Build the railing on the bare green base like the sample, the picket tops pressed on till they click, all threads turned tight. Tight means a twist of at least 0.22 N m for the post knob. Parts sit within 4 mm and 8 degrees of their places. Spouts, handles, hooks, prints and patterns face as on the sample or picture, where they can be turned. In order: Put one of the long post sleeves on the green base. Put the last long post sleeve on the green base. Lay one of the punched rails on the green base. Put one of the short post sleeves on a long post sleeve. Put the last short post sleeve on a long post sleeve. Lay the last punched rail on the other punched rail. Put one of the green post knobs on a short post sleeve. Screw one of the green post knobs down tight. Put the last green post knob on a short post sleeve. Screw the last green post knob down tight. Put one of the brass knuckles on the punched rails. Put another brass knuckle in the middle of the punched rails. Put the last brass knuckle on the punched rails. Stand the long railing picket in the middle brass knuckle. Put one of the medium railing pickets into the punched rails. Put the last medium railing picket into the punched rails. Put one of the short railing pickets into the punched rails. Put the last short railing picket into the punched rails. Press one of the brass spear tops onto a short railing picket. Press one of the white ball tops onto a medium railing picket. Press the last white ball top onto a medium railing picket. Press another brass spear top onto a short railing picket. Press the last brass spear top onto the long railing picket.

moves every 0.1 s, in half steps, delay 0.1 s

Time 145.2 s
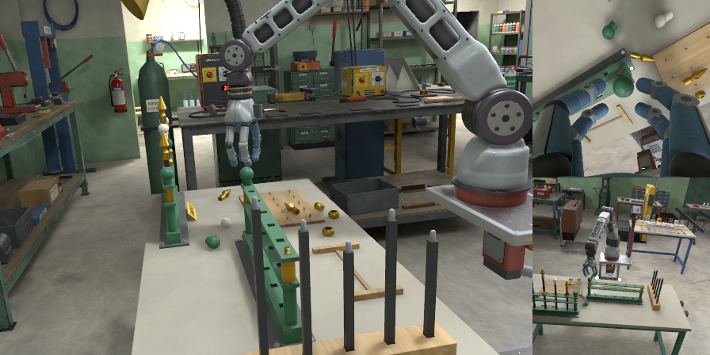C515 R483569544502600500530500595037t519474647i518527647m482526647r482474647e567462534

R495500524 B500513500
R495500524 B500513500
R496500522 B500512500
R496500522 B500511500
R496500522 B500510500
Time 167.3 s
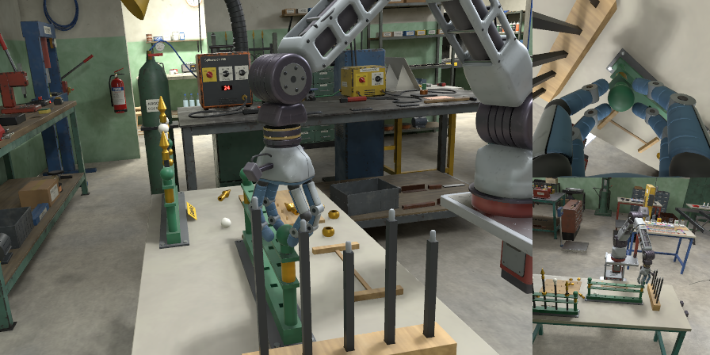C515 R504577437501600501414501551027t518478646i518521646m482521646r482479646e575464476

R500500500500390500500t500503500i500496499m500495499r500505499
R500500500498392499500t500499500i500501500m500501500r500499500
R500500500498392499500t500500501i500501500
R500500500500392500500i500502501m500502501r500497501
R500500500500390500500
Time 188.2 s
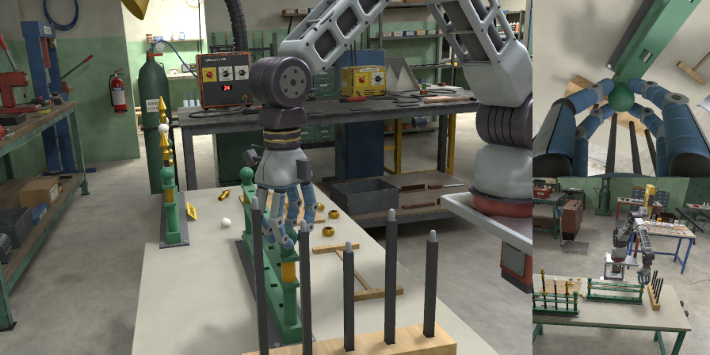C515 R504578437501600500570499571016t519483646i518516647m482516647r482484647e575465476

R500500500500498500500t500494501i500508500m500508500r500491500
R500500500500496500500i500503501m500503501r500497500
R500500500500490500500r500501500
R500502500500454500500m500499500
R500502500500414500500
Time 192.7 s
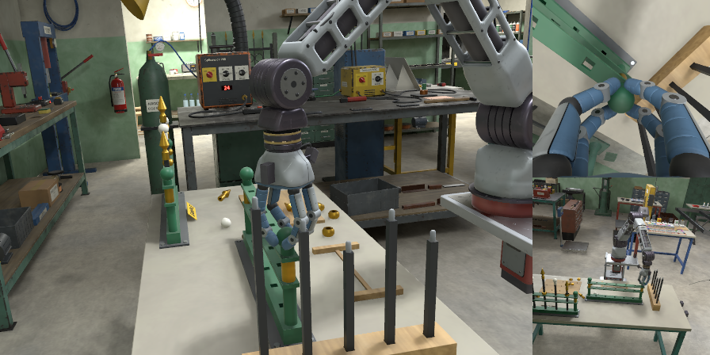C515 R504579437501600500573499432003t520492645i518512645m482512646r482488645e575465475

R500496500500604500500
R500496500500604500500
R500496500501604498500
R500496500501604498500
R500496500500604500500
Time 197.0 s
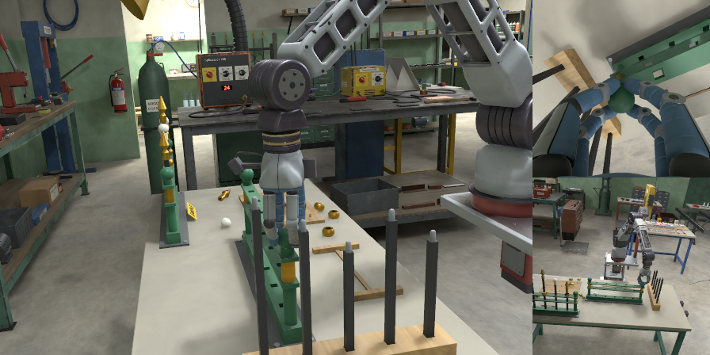C515 R504579437502600501522499598004t520491645i518512645m482512646r482488645e574465475

Rt499482502i500517502m500516501r500485501
Rt499491501m500511501r500490501
Rt499498500i500503500m500503500r500497500
R500498500
R502480501i500498500r500501500
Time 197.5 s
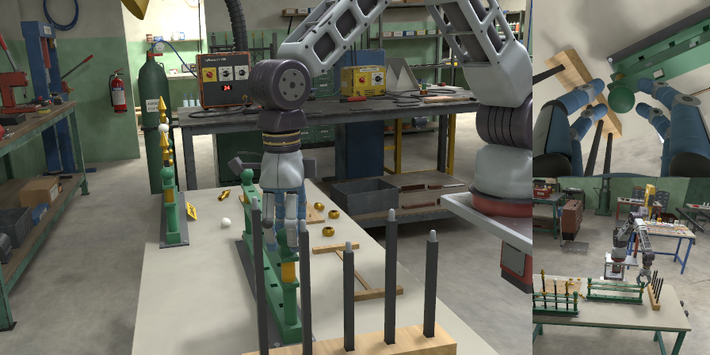C515 R504579437502600501522499598040t519472647i518528647m482528646r482473646e574465475

R503456503t500501500
R511460537
R521488582500498500500
R528516613
R533532623500496500500
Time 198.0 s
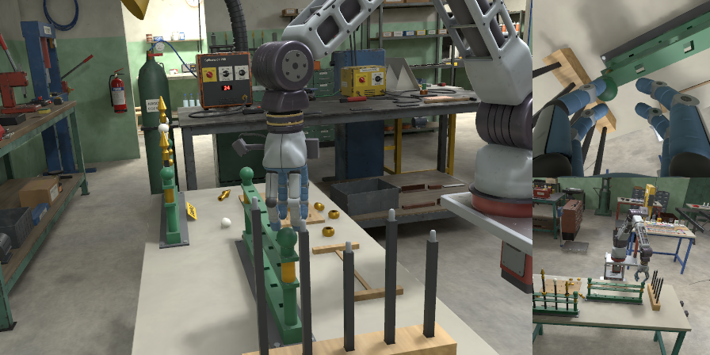C515 R506573445501600500521499598036t519474647i518526647m482527646r482474646e579460481

R534538626500496500500
R534540624500496500500
R533540623502494501500
R533540623503494499500
R533538623503494499500
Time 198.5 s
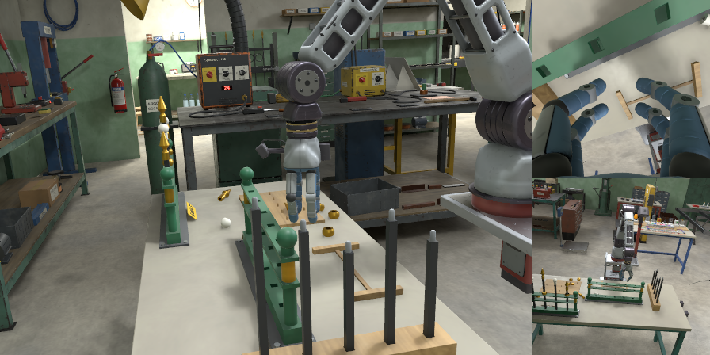C515 R515582478501600500517500598036t519474647i518526647m482527646r482474646e583454496

R533538623500494500500
R533538623500494500500
R533540623503494499500
R533540623503494499500
R531540622502496501500
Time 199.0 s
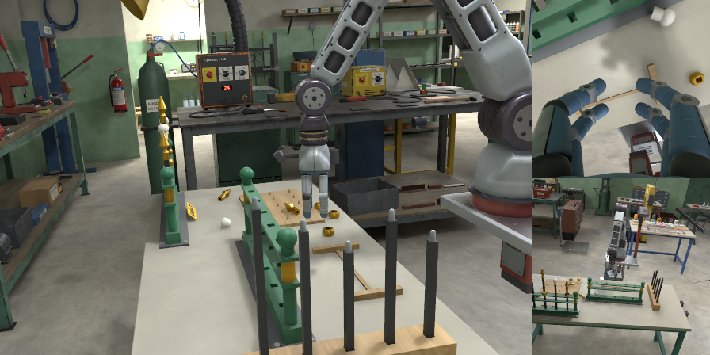C515 R525593512502600500512500599036t519474647i518526647m482527646r482474646e582454510

R531538622502496501500
R533538623502496501500
R530538618502496501500
R528540606
R518544574503498499500
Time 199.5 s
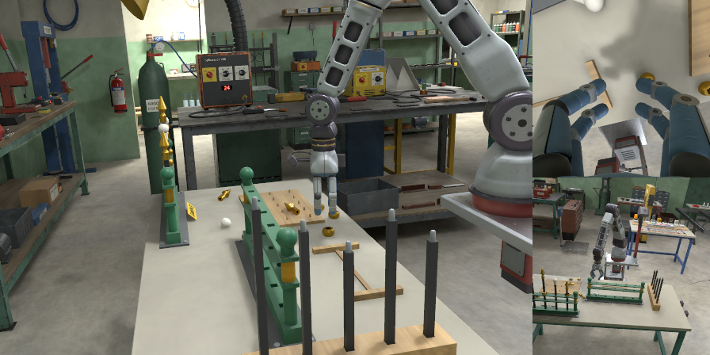C515 R534603545501600499508501600036t519474647i518526647m482527646r482474646e578458529

R509548536
R501536509
R499514502500500500500
hold
hold
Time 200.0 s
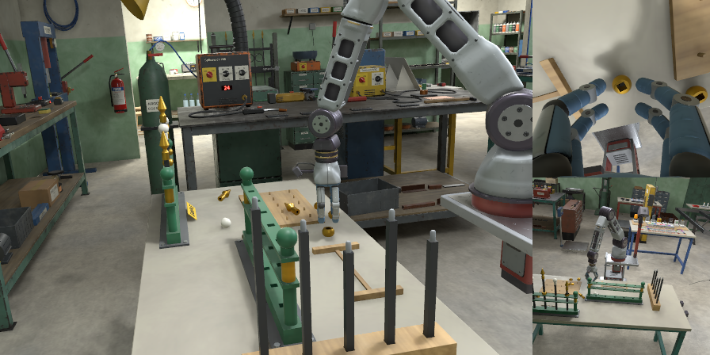C515 R537613555502600500507500600036t519474647i518526647m482527646r482474646e573464537

R502524501
R503546503499500502500
R501552503
R500544500
R500528500
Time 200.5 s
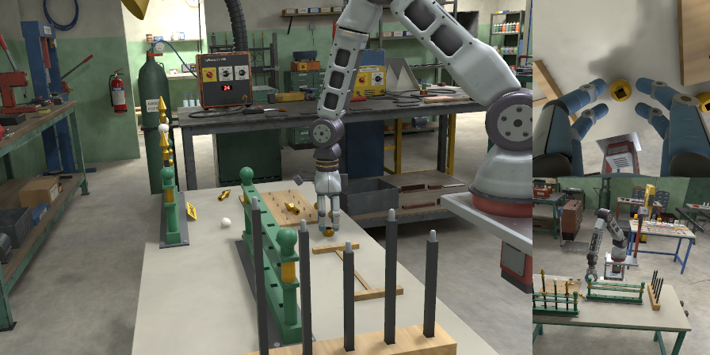C515 R537620556501600499507501600036t519474647i518526647m482527646r482474646e568469540

hold
hold
Rt500502500i500498500m500499500r500501500
Rt500505500i500495500m500496500r500505500
Rt500505500i500495500
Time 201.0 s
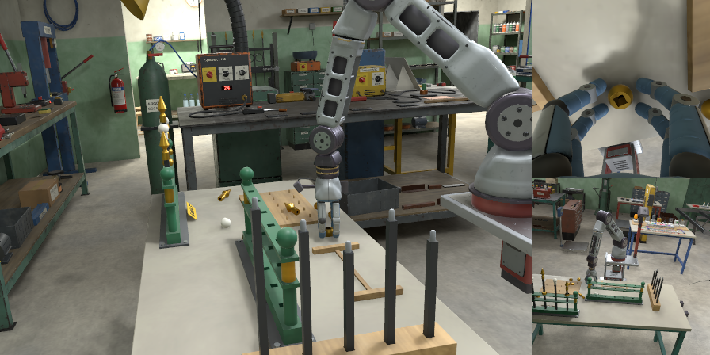C515 R537624556501600499507501600034t519475647i518526647m482526646r482474646e566471541

Rt500505500i500495500m500496500r500505500
Rt500505500i500495500m500496500r500505500
Rt500505500i500495500m500496500r500505500
Rt500505500i500495500m500496500r500505500
Rt500505500i500495500m500496500r500505500
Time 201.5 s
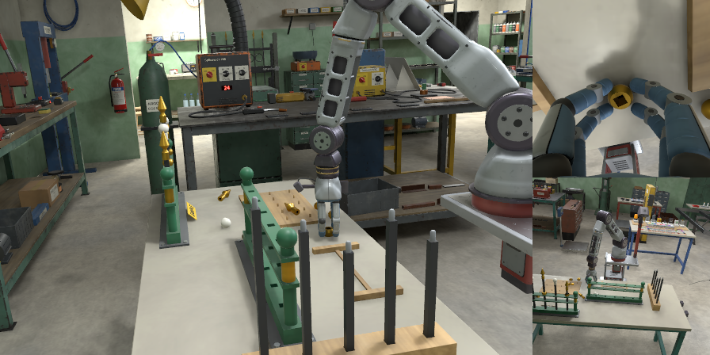C515 R537624556501600499507500600019t519483647i518518647m482520646r482482646e566471541

Rt500505500i500495500m500496500r500505500
Rt500505500i500495500m500496500r500505500
Rt500501500i500499500m500499500r500505500
Rt500504498i500494498m500495498r500505498
Rt500507496i500488495m500488496r500511495
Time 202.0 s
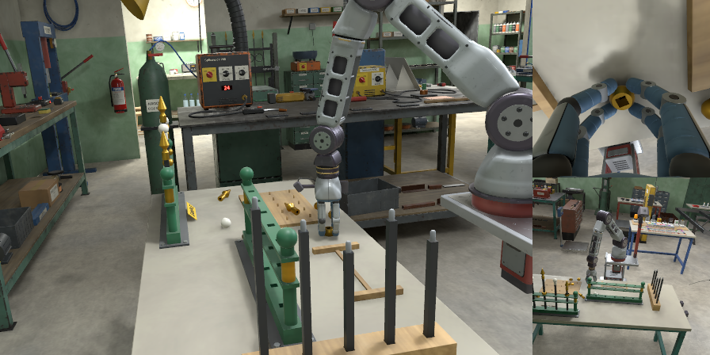C515 R537624556501600499507500600010t519488647i518514647m482517647r482486647e566471541

Rr500511495
Rm500489496
hold
hold
R500474500
R498444495
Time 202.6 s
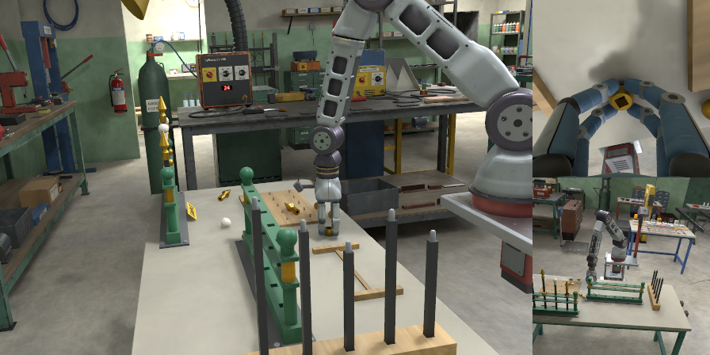C515 R537624556501600499507501600005t519490645i518511646m482515646r482487646e566471541

R490418472500492500500
R483408446500482500500
R478402426500474500500t499507497i500488494m500488495r500513494
R473406416500468500500t499508497i500486494m500486495r500514494
R471410411500462500500m500486494r500515493
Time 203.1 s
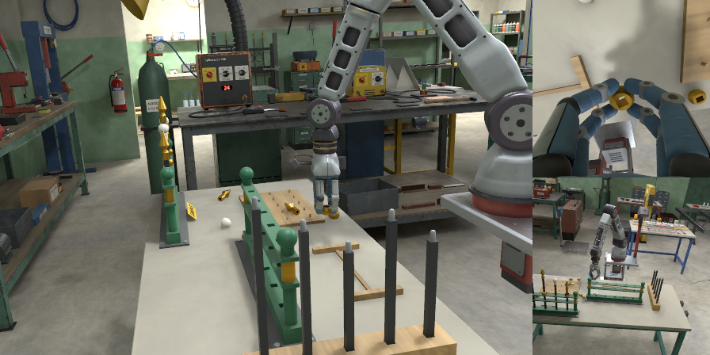C515 R533603546500600500495500600005t519490645i518511646m482515646r482487646e579457529

R470414408500456500500i500486494
R467424400498452499500
R464434395498450499500
R463448388498448499500
R461458383500446500500
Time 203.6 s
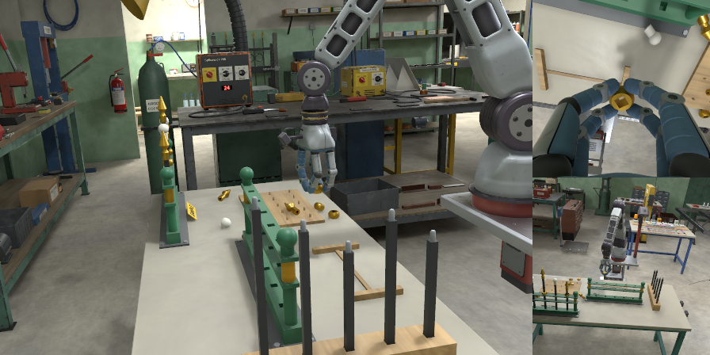C515 R525581520501600500456500590004t519491645i518511646m482514645r482488646e590449513

R460474380500448500500
R460484379498448499500
R459494378498450499500
R459498378498454499500
R459500378498460499500
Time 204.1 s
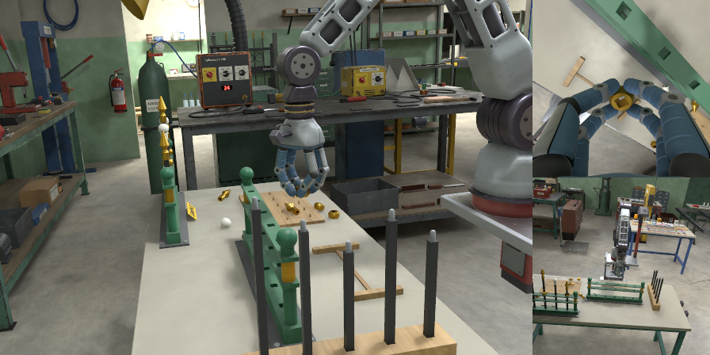C515 R514574487501600501418500558004t519491645i518511646m482514645r482488646e587451500

R459498378498464499500
R461500383499470502500
R466504398499478502500
R477520433498488499500
R489532470498496499500
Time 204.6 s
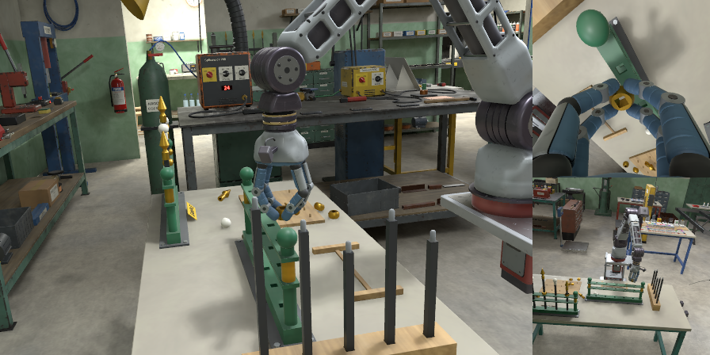C515 R503575455501600501405500530004t519491645i518511646m482514645r482488646e577460485

R497524492
hold
hold
hold
R500500500
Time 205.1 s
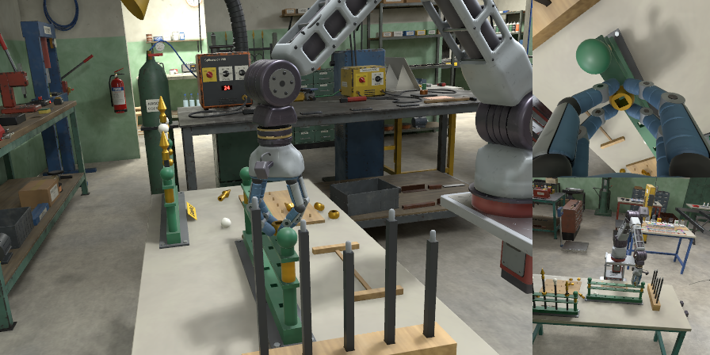C515 R501579451501600500404501528004t519491645i518511646m482514645r482488646e574463482

hold
R501508498
R501516498498500499500
R501518498
R500512500
hold
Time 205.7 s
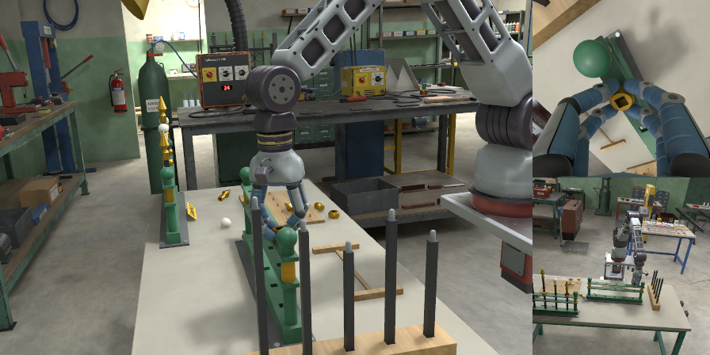C515 R502582451502600500404502528004t519491645i518511646m482514645r482488646e573464482

hold
R500502500i500487494r500514494
Rt500503498i500492496m500492497r500509496
R500502500501500498500t500494500i500503499m500501499r500499499
Rt499489501i500510501m500507501r500492501
Rt499488501i500511501m500508501r500491501
R500500500t499490501i500511501m500508502r500491501
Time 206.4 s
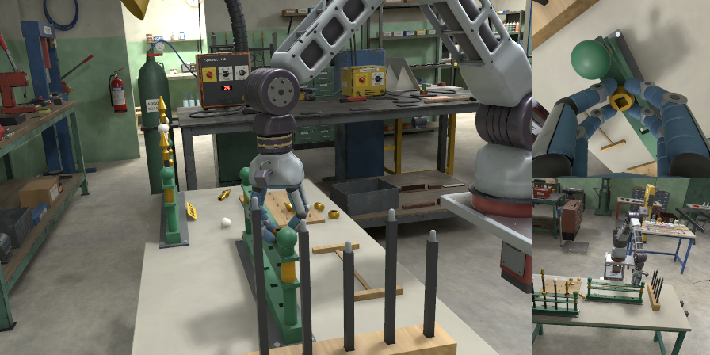C515 R502583451502600500404502528012t519486645i518514645m482515645r482486645e572464482

Rt500496501i500505501m500504501r500495501
Rt500500501i500501500m500501500r500499500
R500496500
R501476503t500501500m500499500
R505458515t500498499i500501500m500502500r500498500
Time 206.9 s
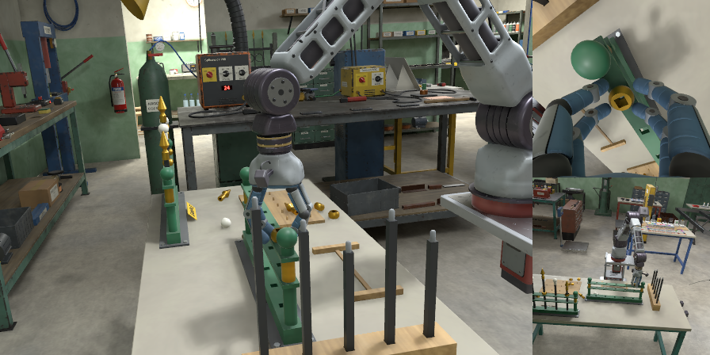C515 R502583451502600500404502528028t518478647i518523646m482522646r482478647e572464482

R517462554500506500500t500496499i500504500m500504500r500496500
R529480595500512500500t500496500
R537492618500516500500
R540500621502520501500i500501500
R539502623502524501500
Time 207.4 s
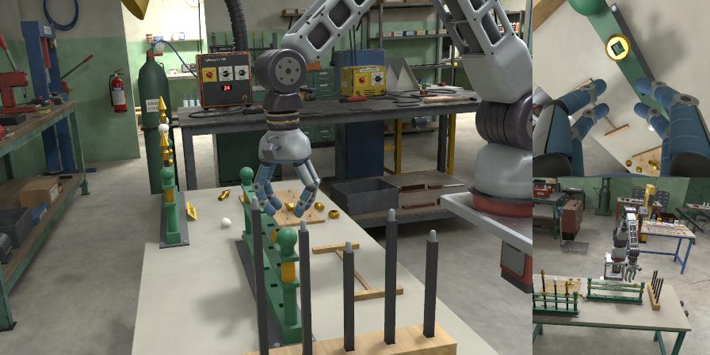C515 R507575469502600499407502535035t518474647i518526646m482525646r482475647e580456492

R537500623501528498500
R537500623501530498500
R537500623503530499500
R539500623503532499500
R537504623503534499500
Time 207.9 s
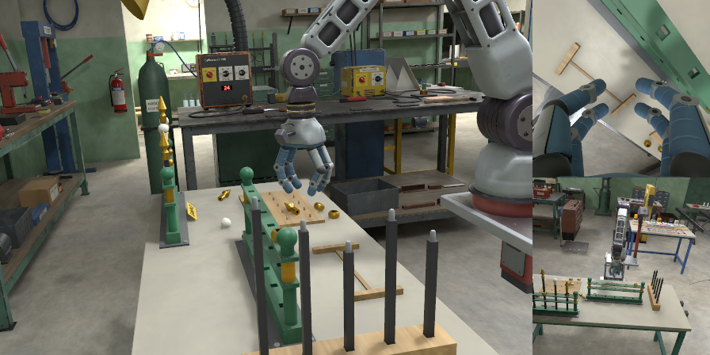C515 R518575502502600499419502558036t518474647i518526646m482526646r482474647e589450506

R537508623502536501500
R538516621502536501500
R538522621503534499500
R535530617503534499500
R536540616503532499500
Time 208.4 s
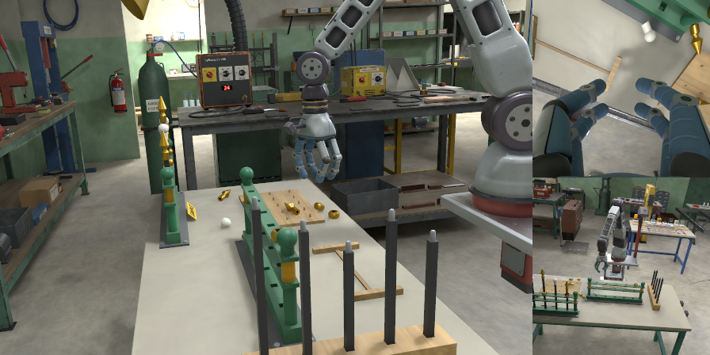C515 R528578535502600499442502581036t518474647i518526646m482526646r482474647e593448519

R534548613503530499500
R533556610503530499500
R530562607502528501500
R530566607502524501500
R529566604503520499500
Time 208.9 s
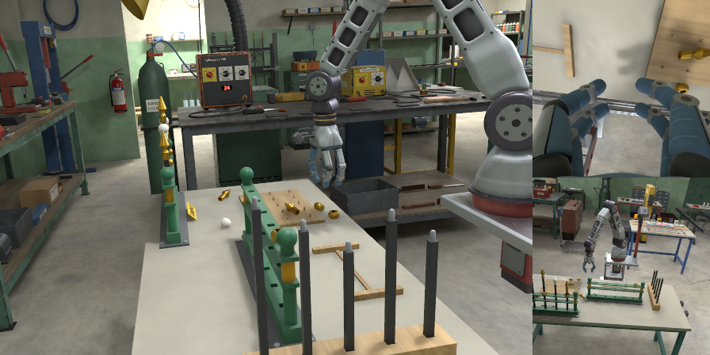C515 R538592566502600499467502595036t518474647i518526646m482526646r482474647e588454536

R527564595503516499500
R524562581502512501500
R515558549502508501500
R505550519
R500528504
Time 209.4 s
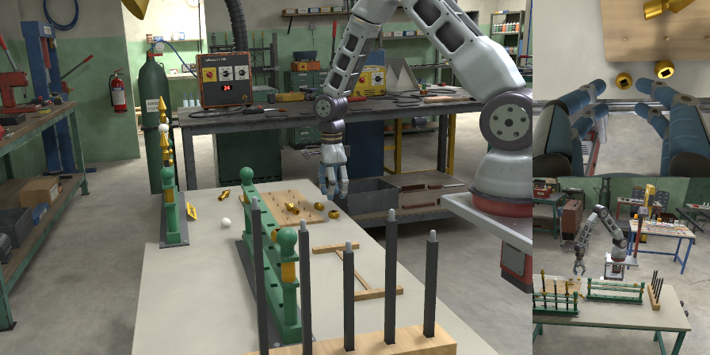C515 R545609588502600499481501598036t518474647i518526646m482526646r482474647e582465555

R499508502
hold
hold
R502524501499500502500
R501546503499500504500
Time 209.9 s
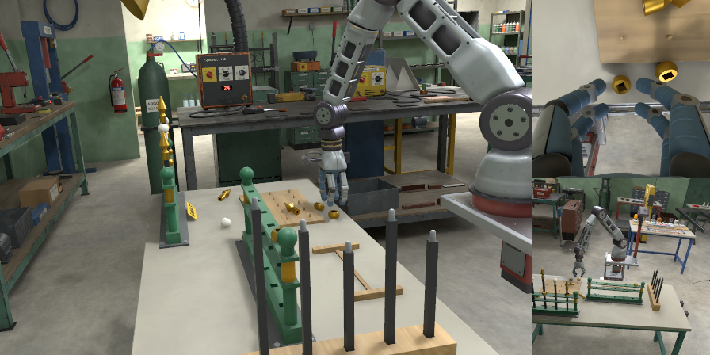C515 R545613589502600500481500598036t518474647i518526646m482526646r482474647e580467556

R501554503
R500544500
R500526500
R500508500
hold
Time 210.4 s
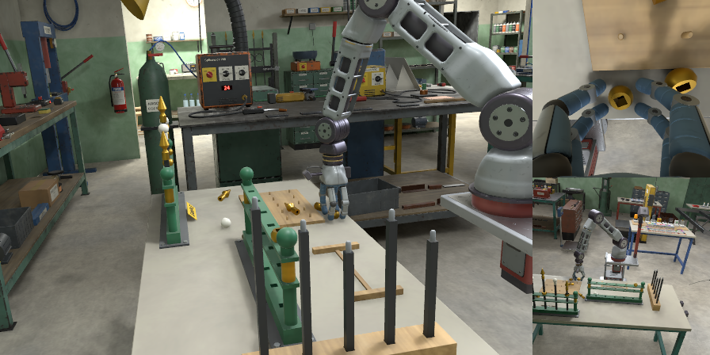C515 R545624589500600499481501598036t518474647i518526646m482526646r482474647e575474562

Rt500502500i500499500m500499500r500502500
Rt500505500i500495500m500496500r500505500
Rt500505500
Rt500505500i500495500m500496500r500505500
Rt500505500i500495500m500496500r500505500
Rt500505500i500495500m500496500r500505500
